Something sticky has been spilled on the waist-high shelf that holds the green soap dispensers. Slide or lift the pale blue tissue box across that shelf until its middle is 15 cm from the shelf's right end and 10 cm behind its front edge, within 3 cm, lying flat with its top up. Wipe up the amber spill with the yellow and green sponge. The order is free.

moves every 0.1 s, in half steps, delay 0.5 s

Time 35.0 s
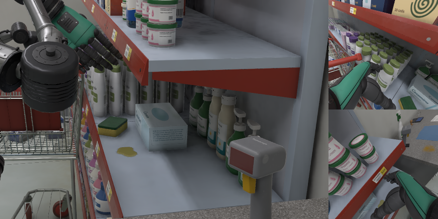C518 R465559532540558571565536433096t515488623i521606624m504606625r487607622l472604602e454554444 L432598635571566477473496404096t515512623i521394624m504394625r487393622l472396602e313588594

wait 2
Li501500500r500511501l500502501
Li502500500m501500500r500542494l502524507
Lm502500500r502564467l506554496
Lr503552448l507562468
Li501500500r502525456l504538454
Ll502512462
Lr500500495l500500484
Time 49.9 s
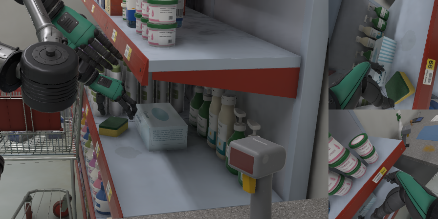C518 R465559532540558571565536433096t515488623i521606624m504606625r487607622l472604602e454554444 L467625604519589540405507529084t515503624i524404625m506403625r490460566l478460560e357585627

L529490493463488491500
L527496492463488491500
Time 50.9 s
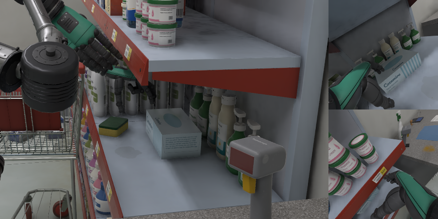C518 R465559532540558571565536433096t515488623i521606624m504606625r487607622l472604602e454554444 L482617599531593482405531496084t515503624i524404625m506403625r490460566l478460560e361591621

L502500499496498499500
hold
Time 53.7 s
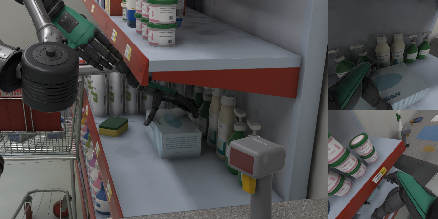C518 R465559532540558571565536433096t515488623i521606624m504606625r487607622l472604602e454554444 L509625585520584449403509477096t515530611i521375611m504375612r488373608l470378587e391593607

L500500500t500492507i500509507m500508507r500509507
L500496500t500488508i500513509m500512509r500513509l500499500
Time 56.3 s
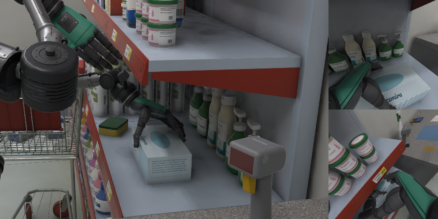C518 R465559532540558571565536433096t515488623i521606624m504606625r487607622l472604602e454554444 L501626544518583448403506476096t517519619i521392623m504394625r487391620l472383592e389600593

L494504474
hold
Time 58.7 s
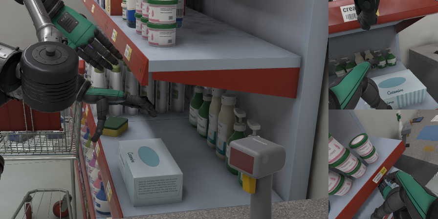C518 R465559532540558571566536433096t515488623i521606624m504606625r487607622l472604602e454554444 L477607524546582466413533462096t516534609i521373609m504373611r487372607l469375584e378604591

hold
hold
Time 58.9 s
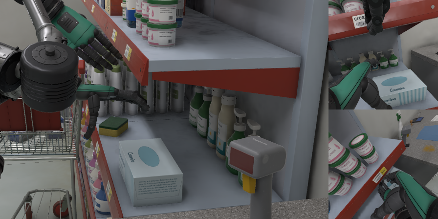C518 R465559532540558571566536433096t515488623i521606624m504606625r487607622l472604602e454554444 L475606524547582468414535462096t516534609i521373609m504373611r487372607l470376584e377604591

hold
hold
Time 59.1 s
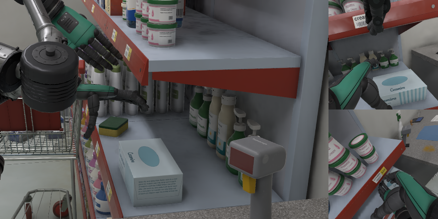C518 R465559532540558571565536433096t515488623i521606624m504606625r487607622l472604602e454554444 L475606525547582468414534461096t516534609i521373609m504373611r487372607l470377586e377604591

hold
hold
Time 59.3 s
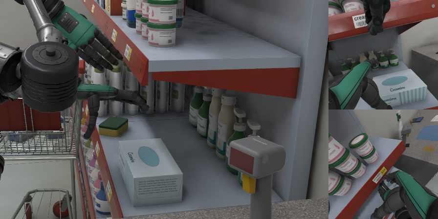C518 R465559532540558571565536433096t515488623i521606624m504606625r487607622l472604602e454554444 L475606525547582468414534462096t516534609i521373609m504373611r487372607l470377586e377604591

hold
hold
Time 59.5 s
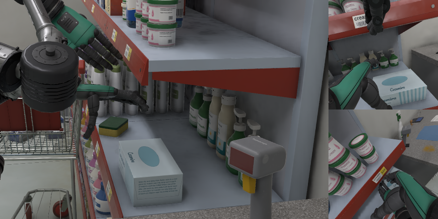C518 R465559532540558571565536433096t515488623i521606624m504606625r487607622l472604602e454554444 L475606525547582468414534462096t516534609i521373609m504373611r487372607l470377586e377604591

hold
hold
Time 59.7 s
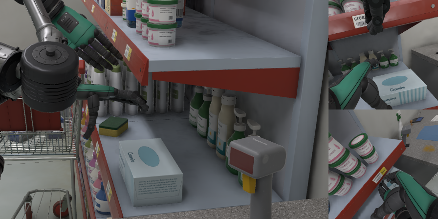C518 R465559532540558571565536433096t515488623i521606624m504606625r487607622l472604602e454554444 L475606525547582468414534462096t516534609i521373609m504373611r487372607l470377586e377604591

hold
hold
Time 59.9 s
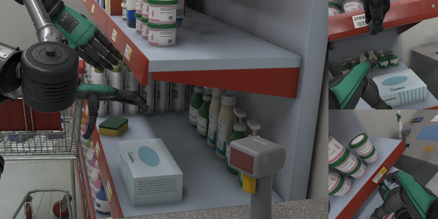C518 R465559532540558571565536433096t515488623i521606624m504606625r487607622l472604602e454554444 L475606525547582468414534462096t516534609i521373609m504373611r487372607l470377586e377604591

hold
hold
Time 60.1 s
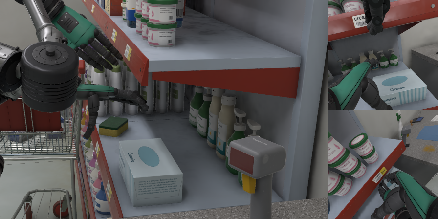C518 R465559532540558571565536433096t515488623i521606624m504606625r487607622l472604602e454554444 L475606525547582468414534462096t516534609i521373609m504373611r487372607l470377586e377604591

hold
hold
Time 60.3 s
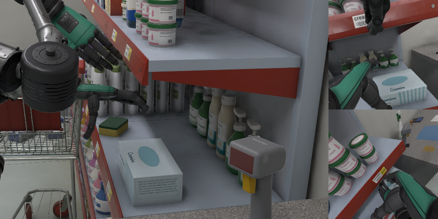C518 R465559532540558571565536433096t515488623i521606624m504606625r487607622l472604602e454554444 L475606525547582468414534462096t516534609i521373609m504373611r487372607l470377586e377604591

done
